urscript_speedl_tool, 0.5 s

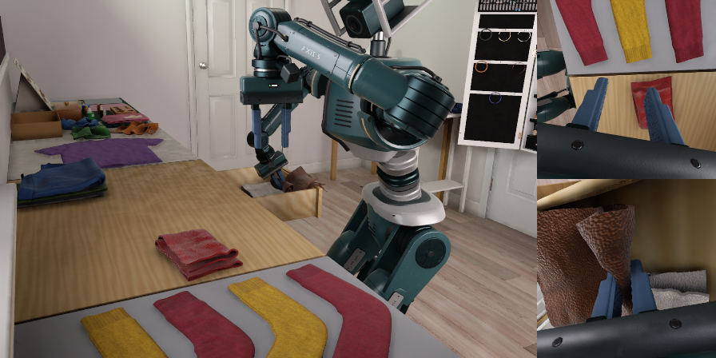R 55 571 1728, 43 88 20, -81 48 -35, 11. L 8 211 906, 2 100 -2, -98 1 -17, 41. Base. Camera 1337, 0 30 95, 100 -1 0

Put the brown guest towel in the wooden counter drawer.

speedl(in_tool([0.001, 0.031, 0.017, -0.08, 0.01, 0.00]), a=5) # right
rq_move(239) # right
speedl(in_tool([0.000, 0.000, 0.000, 0.00, 0.00, 0.00]), a=5) # left
rq_move(160) # left
set_base([0.000, 0.000, 0.000])
